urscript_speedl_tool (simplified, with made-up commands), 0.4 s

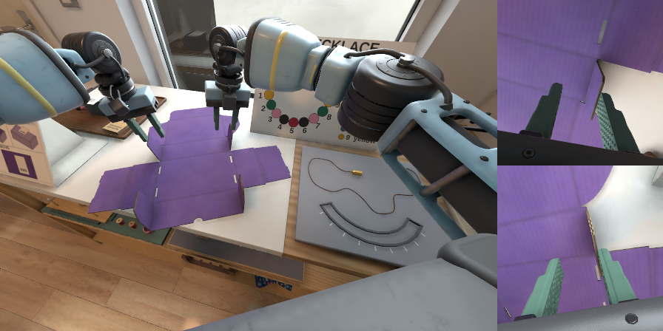R -71 326 443, -15 99 -2, 97 15 21, 39. L -274 326 400, 14 99 3, -97 15 -20, 39. Base. Head -13 49. Camera 1230, 0 76 66, 100 0 0

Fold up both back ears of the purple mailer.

right: speedl(in_tool([-0.001, -0.041, 0.050, 0.72, 0.00, 0.01]), a=5)
right: rq_move(207)
left: speedl(in_tool([0.001, -0.044, 0.050, 0.71, -0.02, 0.01]), a=5)
left: rq_move(209)
set_base([0.000, 0.000, 0.000])
set_head([0.00, 0.00])
